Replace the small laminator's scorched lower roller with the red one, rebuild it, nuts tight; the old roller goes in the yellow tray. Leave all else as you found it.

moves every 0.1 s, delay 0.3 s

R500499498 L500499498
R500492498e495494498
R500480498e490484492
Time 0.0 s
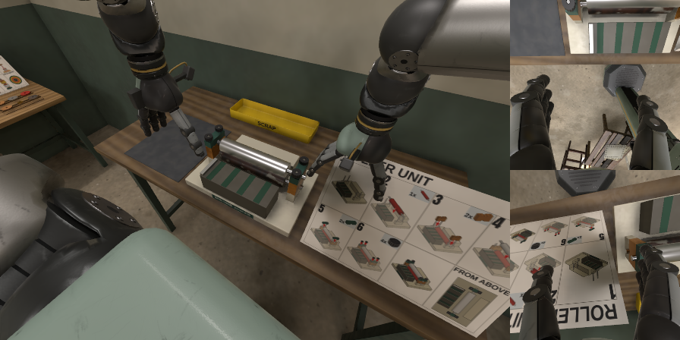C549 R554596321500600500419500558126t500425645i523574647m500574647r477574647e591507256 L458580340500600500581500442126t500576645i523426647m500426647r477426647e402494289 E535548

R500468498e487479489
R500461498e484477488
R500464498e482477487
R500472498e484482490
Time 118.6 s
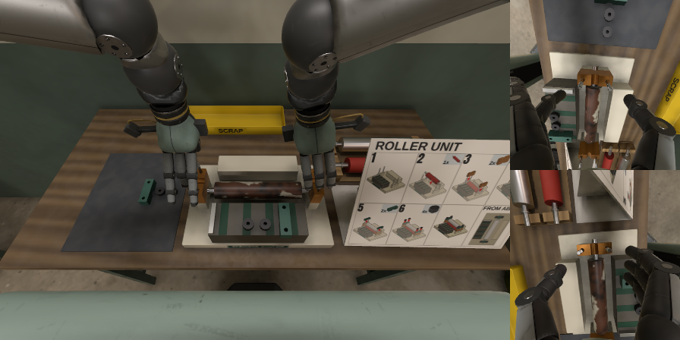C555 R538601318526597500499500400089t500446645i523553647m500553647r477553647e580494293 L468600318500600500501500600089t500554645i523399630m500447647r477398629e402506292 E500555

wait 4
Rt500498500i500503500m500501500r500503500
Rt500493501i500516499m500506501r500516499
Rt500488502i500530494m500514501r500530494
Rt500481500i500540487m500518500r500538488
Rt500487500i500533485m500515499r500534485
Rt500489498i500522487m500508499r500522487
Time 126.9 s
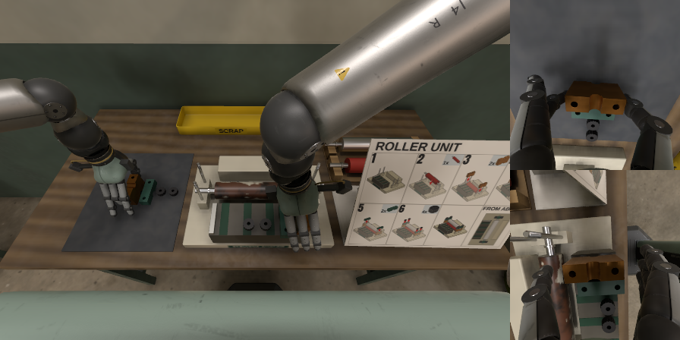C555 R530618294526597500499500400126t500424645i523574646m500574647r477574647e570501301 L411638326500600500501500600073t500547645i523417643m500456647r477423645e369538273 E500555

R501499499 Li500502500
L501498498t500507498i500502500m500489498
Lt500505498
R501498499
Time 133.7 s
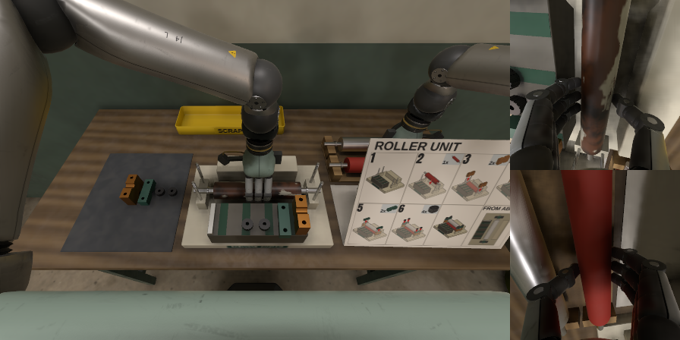C555 R608637345500600491500491400043t500470644i523530647m500530647r477530647e626534285 L506628317499599484501516599045t500535646i523472647m500472647r477472647e441522313 E500555

Li500521493m500522493r500521493
hold
hold
L499497498
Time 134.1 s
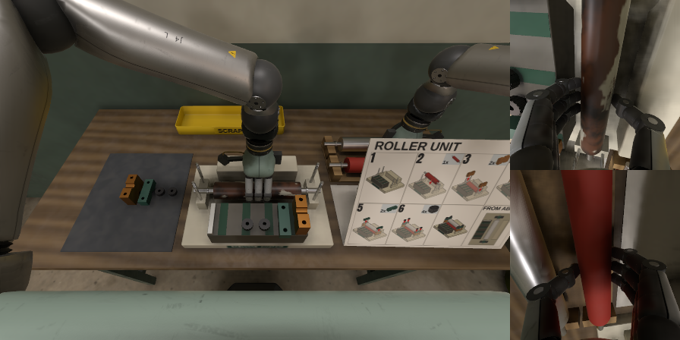C555 R608637345500600491500491400043t500470644i523530646m500530647r477530647e626534285 L506628317499599484501516599042t500532644i523473646m500473646r477473646e441522313 E500555

L499493498
L499485498
L499475498
L500467498
L499459499
L500455500
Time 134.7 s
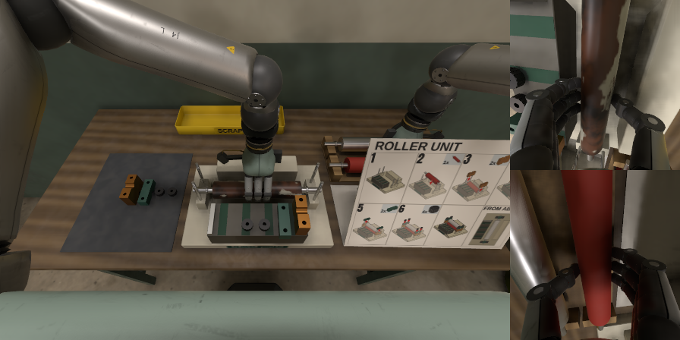C555 R608637345500600491500491400043t500470644i523530646m500530647r477530647e626534285 L506625316499599483501517599042t500532644i523473646m500473647r477473646e441521312 E500555

L499456501
L498463503
L496470507501500500500e500483490
L494478515503500500500e501487492
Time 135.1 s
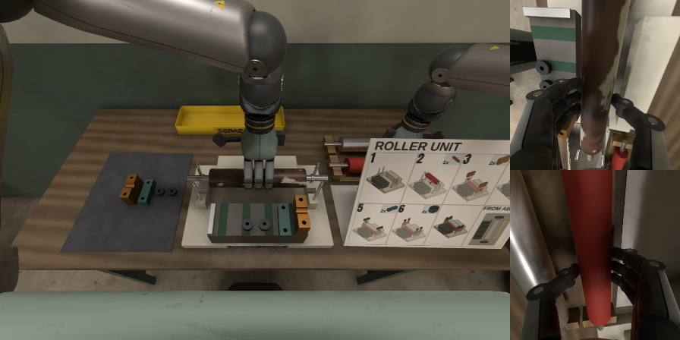C555 R608637345500600491500491400043t500470644i523530646m500530647r477530647e626534285 L506609317500599484501516599042t500532644i523473646m500473647r477473646e438512308 E500555

L490485523504500500500e501492495
L486492533506500500500e501495497
L485496541507500500500e502498499
L483499547508500500500e504501501
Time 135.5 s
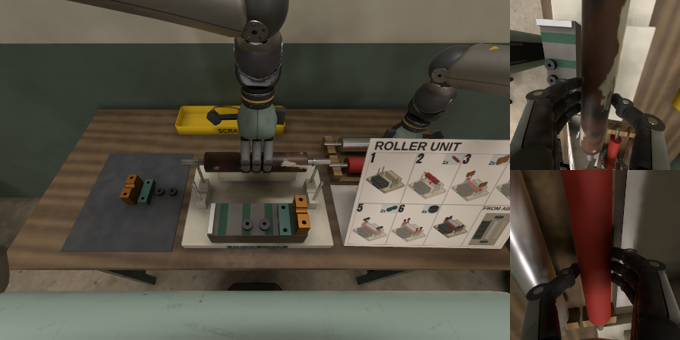C555 R608637345500600491500491400043t500470644i523530646m500530647r477530647e626534285 L505598322500599486501514599042t500532644i523473646m500473647r477473646e437505304 E500555

L483501548509500500500e505503502
L482503550509500500500e506506504
L483505550509500500500e508509507
L484507551509500500500e510511508
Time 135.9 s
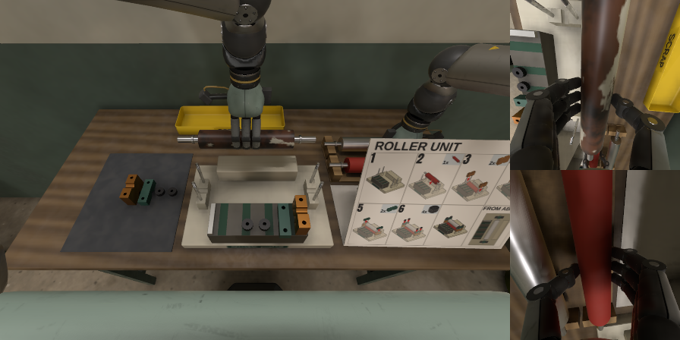C555 R608637345500600491500491400043t500470644i523530646m500530647r477530647e626534285 L499599341500600496501504600042t500532644i523473646m500473647r477473646e437505304 E500555

L484508550509500500500e511514509
L485508550509500500500e512518511
L486510550509500500500e511525514
L486511550509500500500e512528514
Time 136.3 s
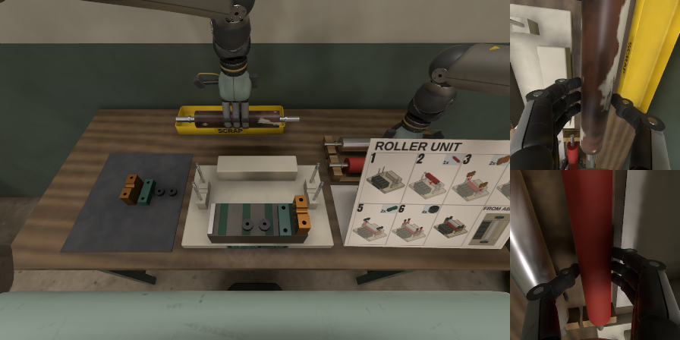C555 R608637345500600491500491400043t500470644i523530646m500530647r477530647e626534285 L492603364500600508501492600042t500532644i523473646m500473647r477472646e439508306 E500555

L486513548509501500500e513533515
L487515544508501500500e513537514
L489518536507500500500e515536512
L493518526506500500500e514529508
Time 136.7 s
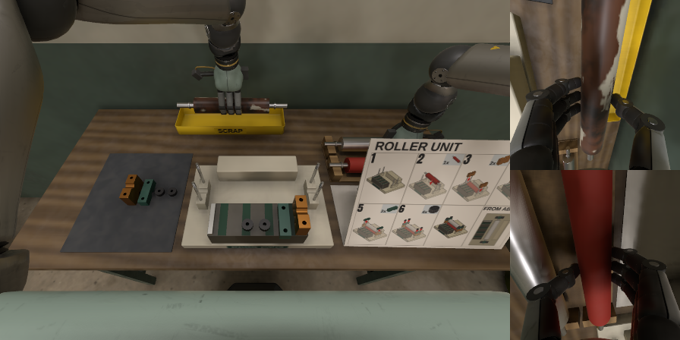C555 R608637345500600491500491400043t500470644i523530646m500530647r477530647e626534285 L487609387500598519501481598042t500532644i523473646m500472647r477472646e443518311 E500555

L495515517505500500500e512524506
L497509509
L498505503502500500500t500461483i500522493r500522493
L499501499
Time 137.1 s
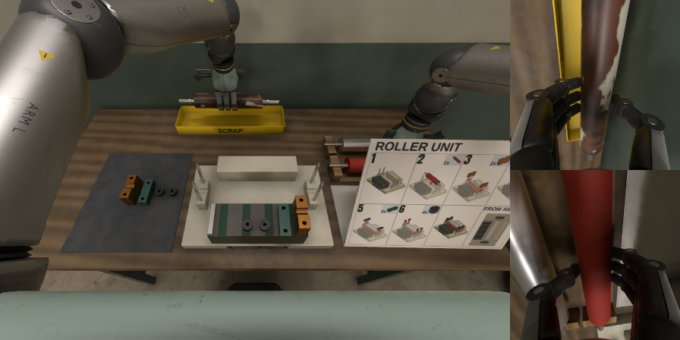C556 R608637344500600491500491400043t500470644i523530646m500530647r477530647e626534284 L483619402500596527501473596042t500532644i523473646m500472647r477472646e448532315 E500555

hold
hold
hold
hold
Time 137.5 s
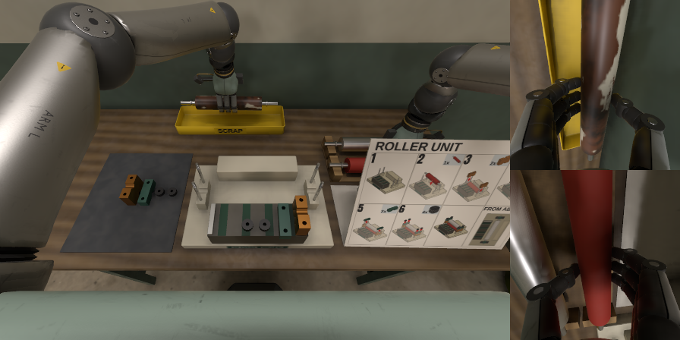C556 R608637344500600491500491400043t500470644i523530646m500530647r477530647e626534284 L482622404500596529501471596042t500532644i523472646m500472647r477472646e449536316 E500555

hold
L499495497
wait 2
L498496497
hold
L499497497
L499506496
L499516495
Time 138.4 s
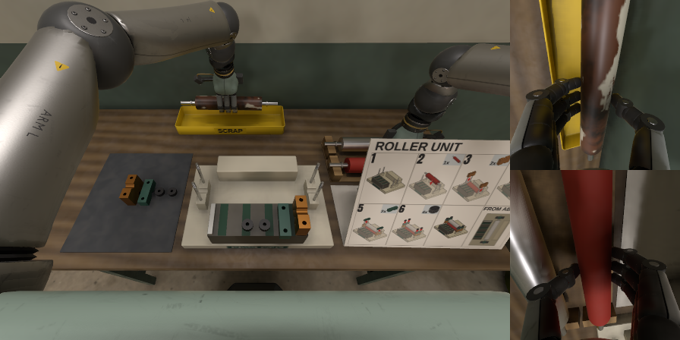C555 R608637344500600491500491400043t500470644i523530646m500530647r477530647e626534284 L482622404500596529501471596042t500532644i523472646m500472647r477472646e449536316 E500555

L498522495
L499520497
L499517497
L500512498
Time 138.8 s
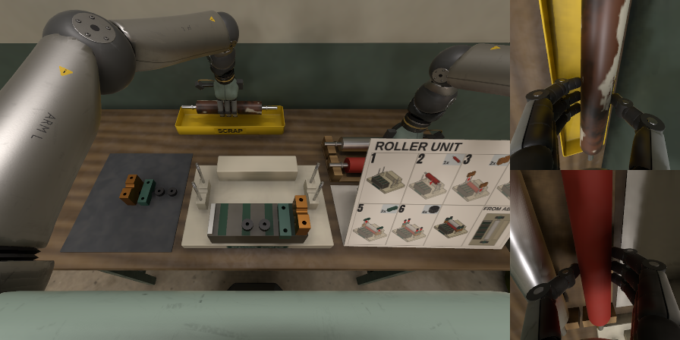C555 R608637345500600491500491400043t500470644i523530646m500530647r477530647e626534284 L482628403500596529501471596042t500532644i523472647m500472647r477472646e448538317 E500555

L499508498
L499506497
L499501497
L499498498
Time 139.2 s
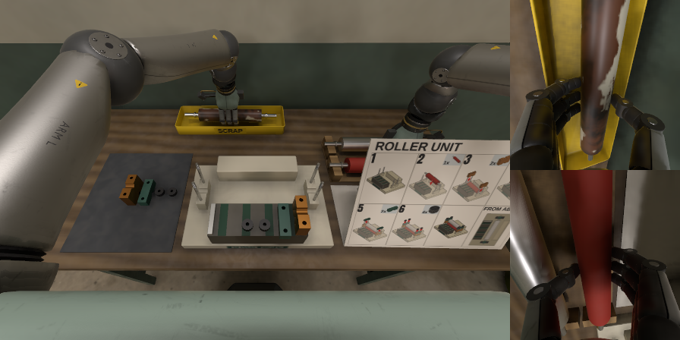C556 R608637344500600491500491400043t500470644i523530646m500530647r477530647e626534284 L482637403500596529501471596042t500532644i523472647m500472647r477472646e448544318 E500555

hold
L499496497
hold
Rt500537483i500475492
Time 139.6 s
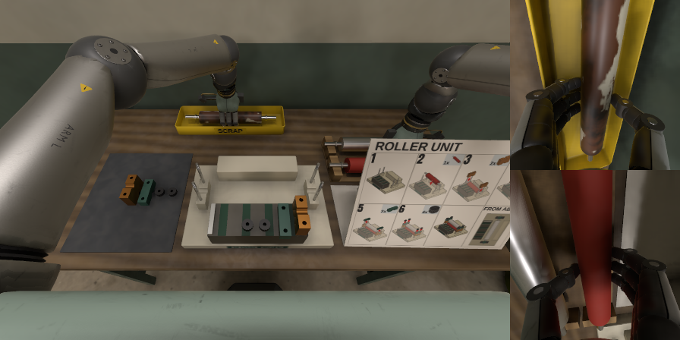C555 R608637344500600491500491400043t500470644i523530646m500530647r477530647e626534284 L482639403500596529501471596042t500532644i523472647m500472647r477472646e449546318 E500555

L499499498t500470490i500517495m500518495r500517495
R499494499 Lt500489498i500506499m500506499r500506499
R499488499 Lt500501500i500499500m500499500r500499500
R498478500
R495468499
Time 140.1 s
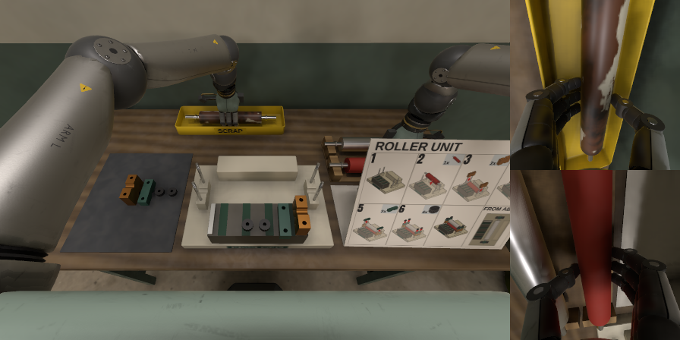C555 R608637345500600491500491400043t500470644i523530646m500530647r477530647e626534284 L482639403500596529501471596042t500532644i523472647m500472647r477472646e449546318 E500555

R489460499 Lt500500499i500499500m500499500r500499500
R483459499 Lt500502500i500497500m500497500r500497500
R474465499499500500500 Lt500505500i500493500m500492500r500492500
R466473500 L498499498t500506501i500494500m500494500r500491500
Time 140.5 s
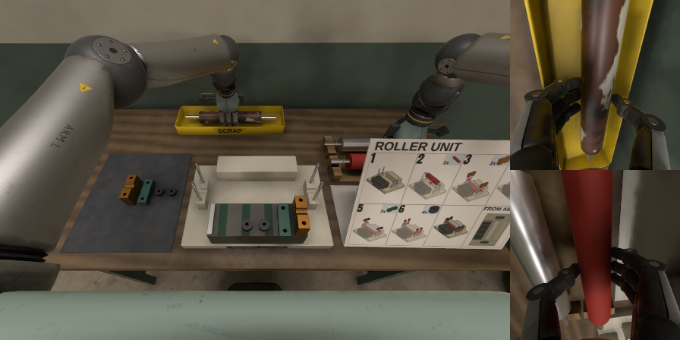C556 R607631345500600491500491400043t500470644i523530646m500530647r477530647e626531283 L482639403500596529501471596046t500534644i523470647m500470647r477471647e448546318 E500555

R457478500e478483516 Lm500494500r500491500
R451482499499500500500e472480518 L499499496t500501501i500497500r500493500
R448483499498500500500e470485520 L499496494t500499500i500499500m500496500r500493500
R447485499e469489521 L498492493t500498500
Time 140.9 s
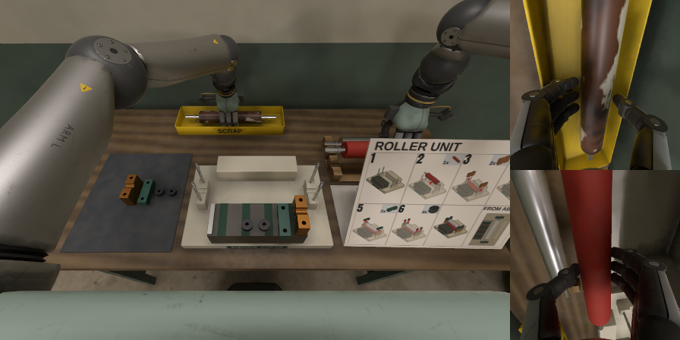C556 R597617345500600491500491400043t500470644i523530646m500530647r477530647e623525284 L482639403500596529501471596054t500538644i523466647m500466647r477467647e448546318 E500555

R445485500499500500500e465485520 L499484493
R446485500499500500500e462485519 L499477492
R446484500499500500500e462490519 L497467491499500500500m500501500r500497500
R447485500499500500500e463494518 L494461489r500503500
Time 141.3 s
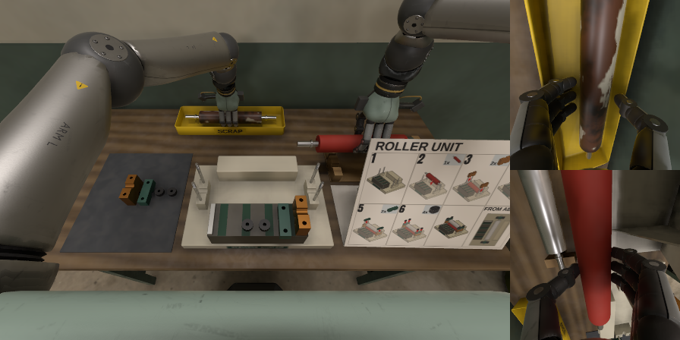C556 R575612346500599489500489401043t500470644i523530646m500530647r477530647e612518291 L482637403500596529501471596058t500539645i523464647m500463647r477463647e448544317 E500555

R446485500499500500500e458491515 L491458486497500500500m500502500r500504500
R445485499498500500500e454488512 L487457483495500500500r500504500
R446485497e456491510 L482457479493500500500
R448485494e461495509 L479459475491499500500
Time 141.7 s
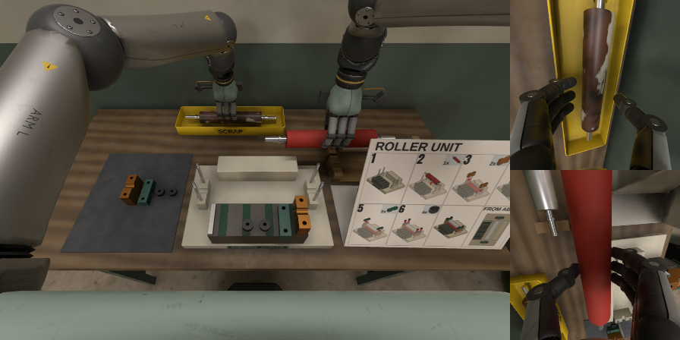C556 R552607347500599487499487401043t500470644i523530646m500530647r477530647e597513299 L481624400500596528501472596058t500538645i523464647m500462647r477460647e444535316 E500555

R451487487499500501500e467497507 L478461471490499500500r500501500
R456488480e471493502 L478463469490500500500
R463491470e479490497 L480465466490500500500e493474487
R468492462500500500500e488492496 L482468463491500500500e492470484
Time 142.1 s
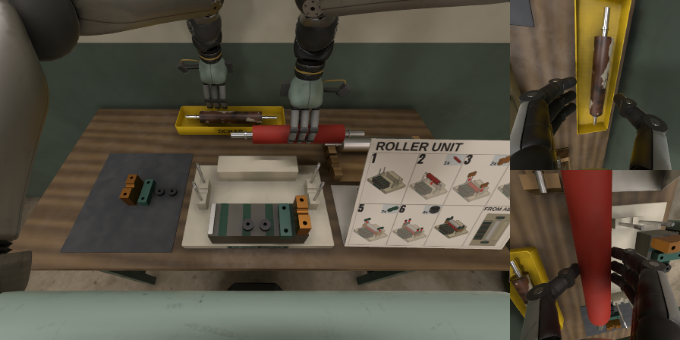C556 R529602346501599485499485401043t500470644i523530646m500530647r477530647e580509303 L475606392500598519501481598057t500538645i523464647m500463647r477463647e438523313 E500555

R476494458e496497499 L486474458493500500500e486473483
R483498460 L491482455494499500500e482476481
R489504467 L496490452495499500500e477481481
R493509475 L501495450e473488483
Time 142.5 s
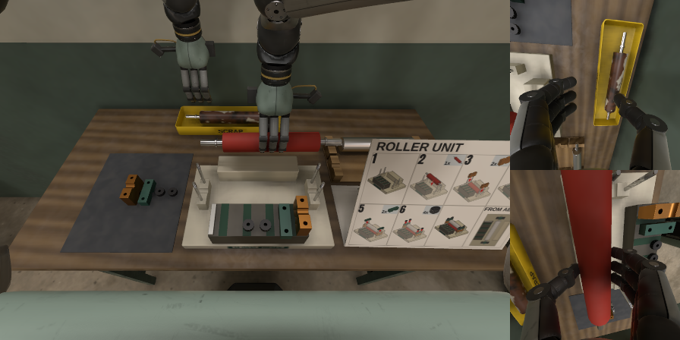C556 R512600334500599484499484401043t500470644i523530646m500530647r477530647e572506303 L466591378500600506501494600057t500538645i523464647m500463647r477464647e431510306 E500555

R496517484 L505499449
R498524491 L506501447e476492483
R499528496 L506501447e481489481
R500530498 L507501447499500499500e482493483
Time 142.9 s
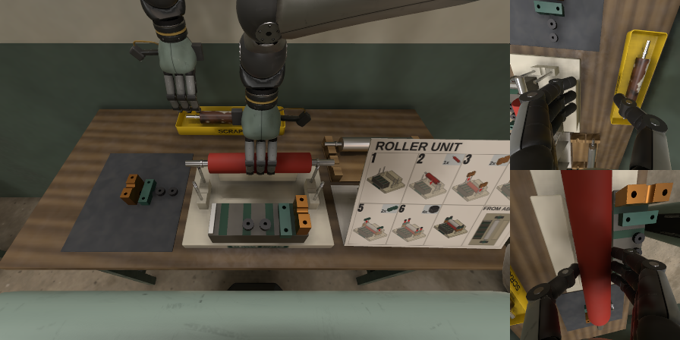C555 R505603320500599484499484401043t500470644i523530646m500530647r477530647e573508304 L464586358500600501501499600057t500538645i523464647m500463647r477464647e419501298 E500555

R501527498500500500500 L507501450e483498487
R501521499 L506501454
R501513499 L505501461
R501506499 L504500471
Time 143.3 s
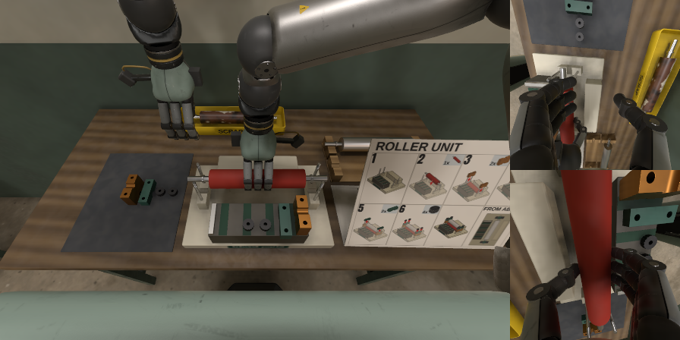C555 R505616318500599484499484401043t500470644i523530646m500530647r477530647e572515308 L466587336500600501501499600057t500538645i523464647m500463647r477464647e408498289 E500555

R501501499 L504500480
L503500488
L502500494
hold
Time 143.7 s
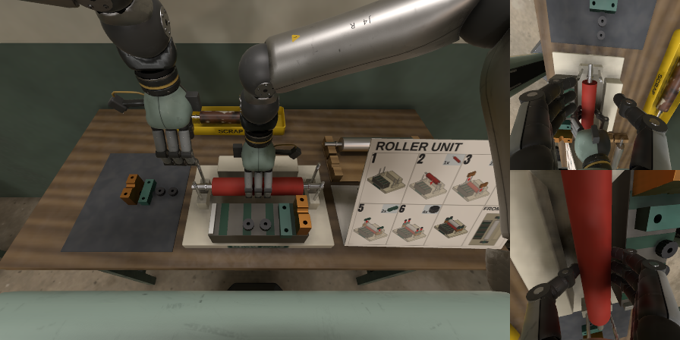C555 R505624318500599484499484401043t500470644i523530646m500530647r477530647e571520311 L467587319500600501501499600057t500538645i523464647m500463647r477464647e403497285 E500555

hold
hold
hold
hold
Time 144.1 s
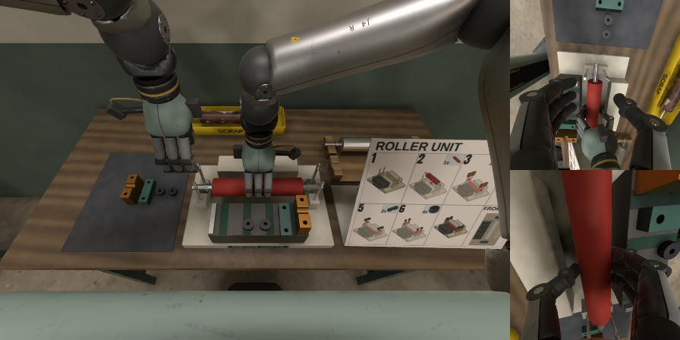C555 R505625318500599484499484401043t500470644i523530646m500530647r477530647e571520311 L468588317500600500501500600057t500538645i523464647m500463647r477464647e402498284 E500555

R502496499 L502499499
L503499499
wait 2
R500496498
hold
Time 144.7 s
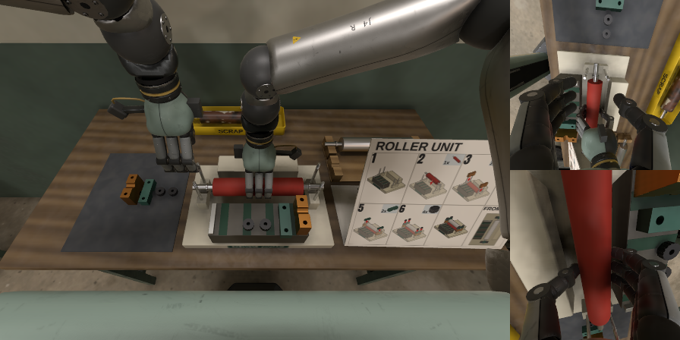C555 R505625318500599484499484401043t500470644i523530646m500530647r477530647e571520311 L468588317500600500501500600057t500538645i523464647m500463647r477464647e402498285 E500555

hold
R501496499
hold
hold
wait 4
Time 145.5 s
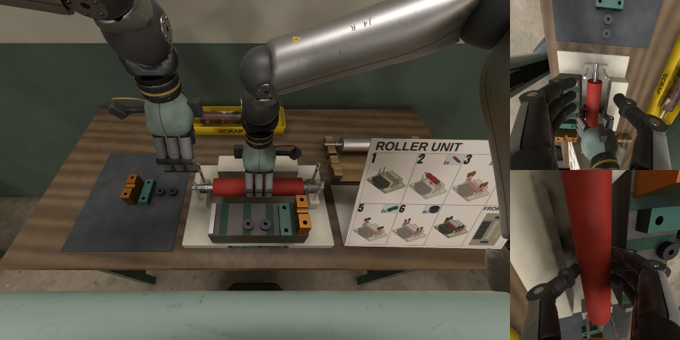C555 R505625318500599484499484401043t500470644i523530646m500530647r477530647e571520311 L468588317500600500501500600057t500538645i523464647m500463647r477464647e402498285 E500555

R501499500
R501501500500500499500
R502501500
R502500499500500498500
R501500499
R500501499500499498500t500537484
R501502499
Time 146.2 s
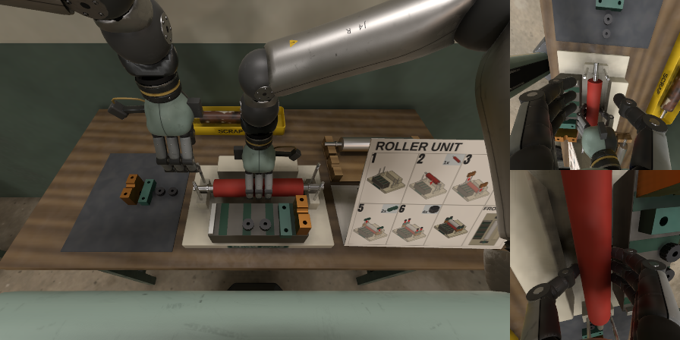C555 R505626318501599484499484401043t500470644i523530646m500530647r477530647e570521311 L468588317500600500501500600057t500538645i523464647m500463647r477464647e402498285 E500555

R501501499500500499500
R500499499
R499497499
R497497499
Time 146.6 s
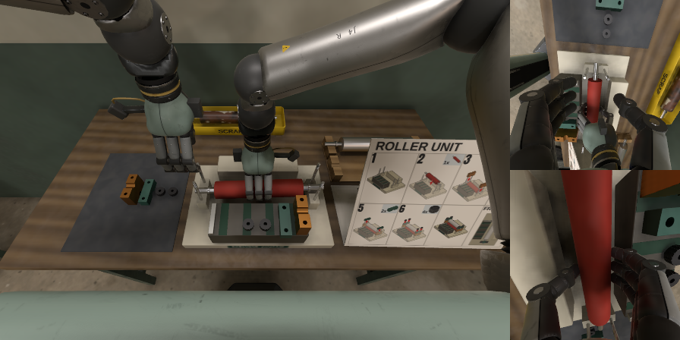C555 R506628318504599483500483401043t500470644i523530646m500530647r477530647e568522312 L468588317500600500501500600057t500538645i523464647m500463647r477464647e402498285 E500555

R496497499
hold
R498498499501500501500
R499499499501500502500
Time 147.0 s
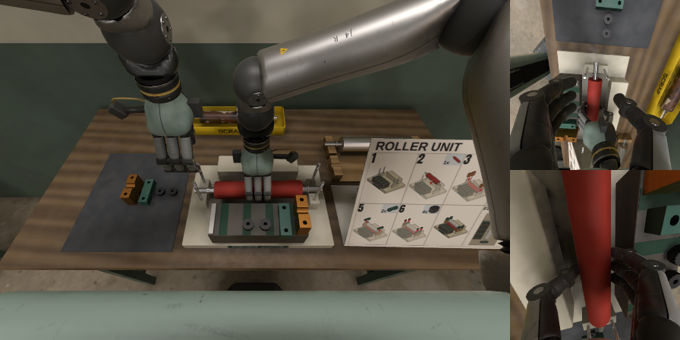C555 R505629318504599483499483401043t500469644i523530646m500530647r477530647e567523312 L468588317500600500501500600057t500538645i523464647m500463647r477464647e402498285 E500555

R499500499500500502500
R500499499500500502500
R500499499
R500499499500500501500
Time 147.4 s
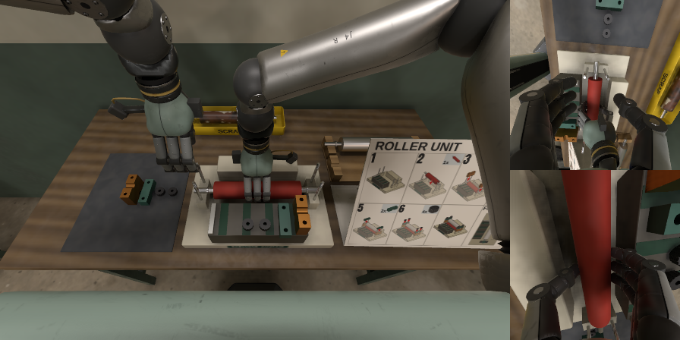C555 R505630318502599484499484401043t500469644i523530647m500530647r477530647e568523312 L468588317500600500501500600057t500538645i523464647m500463647r477464647e402498285 E500555

R501499499
hold
hold
R500502499t500520494i500487497m500487497r500487497 L497501500t500503500i500496500m500497500r500497500
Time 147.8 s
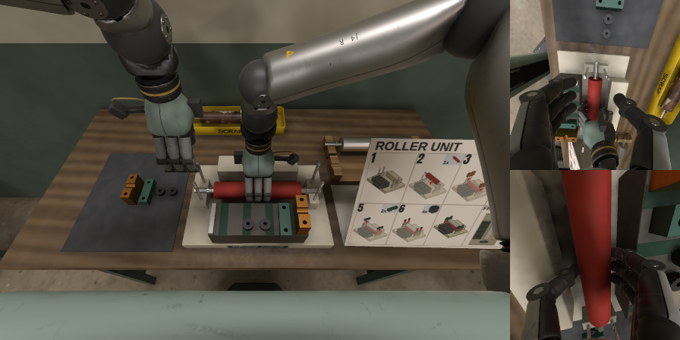C555 R505630319500599484500484401043t500469644i523530646m500530647r477530647e570524312 L468588317500600500501500600057t500538645i523464647m500463647r477464647e402498285 E500555

Rt500499500i500499500m500499500r500499500 L492503501t500507500i500493500m500493500r500493500
Ri500501500m500501500r500501500 L484507503t500510500i500490500m500490500r500490500
L476512506t500512500i500489500m500489500r500488500e486508496
Rt500499500i500501500m500501500r500501500 L467516509t500512500i500489500m500489500r500489500e482511494
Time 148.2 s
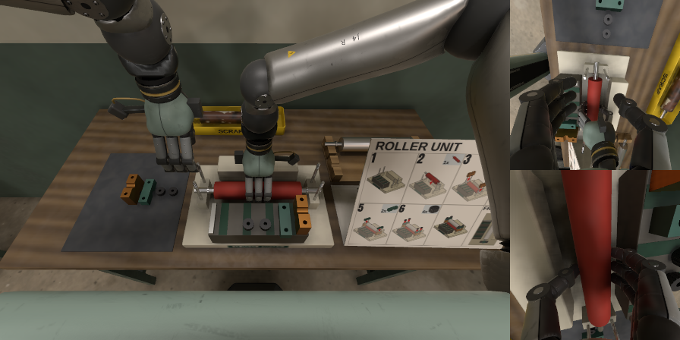C555 R505631319500599484500484401043t500469644i523530646m500530647r477530647e570524313 L468588317500600500501500600057t500538645i523464647m500463647r477464647e402498285 E500555

R501501499i500501500m500501500r500501500 L461519510
Rt500495500i500504500m500504500r500504500 L459522509
Rt500494500i500505500m500505500r500505500 L457525508
Ri500505500m500506500r500505500 L457527506500500501500
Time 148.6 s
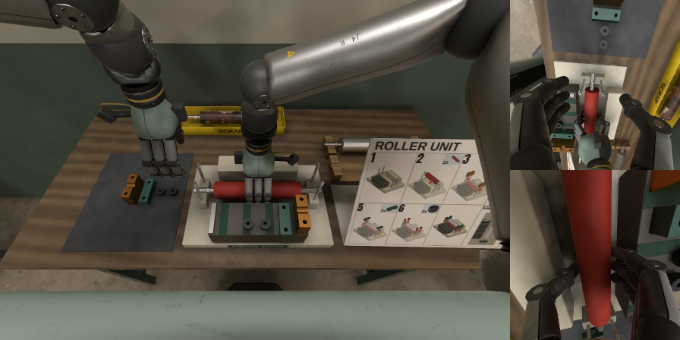C555 R505631319500599485500485401045t500468645i523531647m500531647r477531647e570524313 L457593320500600500501500600080t500549645i523452647m500452647r477451647e395502283 E500555

R501500499t500493500i500506500r500506500 L459527503e480519491
R501498499t500491500i500506499m500506499 L461529501e481519490
R501495498i500506499m500506499r500506499 L461530500e481521489
R501490498t500490500m500506500 L463529499e480527490
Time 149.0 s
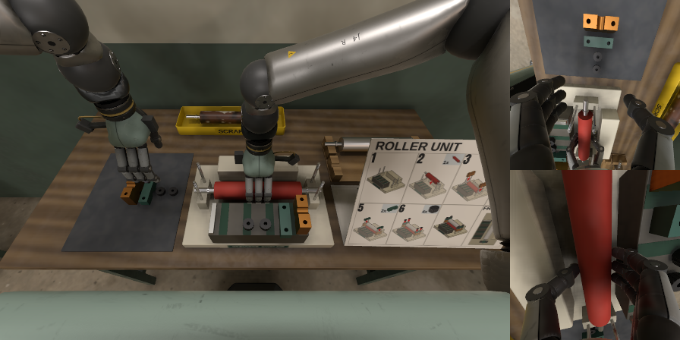C555 R505630319500599485500485401046t500469644i523532647m500532647r477532647e570524313 L439604325500600500501500600089t500554645i523448647m500447647r477448647e384511279 E500555

R501485499i500502500m500502500r500503500 L467527498e481530491
R501478499t500499500i500498500m500499500r500499500 L473523498
R501473498t500503500m500497500r500498500 L480517498
R502468498r500497500 L487510499
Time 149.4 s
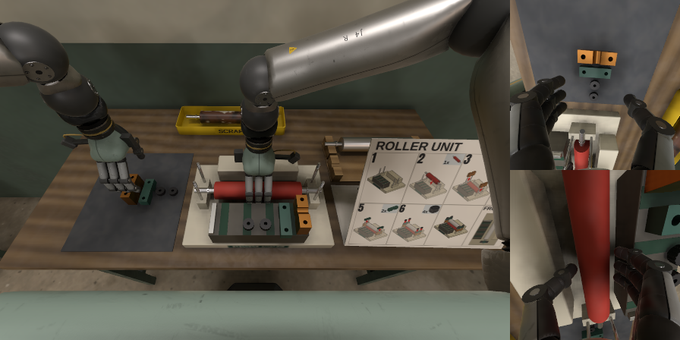C555 R505628318500599484500484401058t500462644i523537646m500537646r477537646e571523312 L422617325500600500501500600089t500554645i523448647m500447647r477448647e375521274 E500555

R502467498t500499500i500503500m500503500r500503500 L493505499
R504467496t500494500i500507500m500507500r500507500 L498502499500500500500e499505501
R507471493501500498500t500490500i500510500m500511500r500511500 Le500504502
R512478487502500496500t500488500i500512500m500512500r500512500
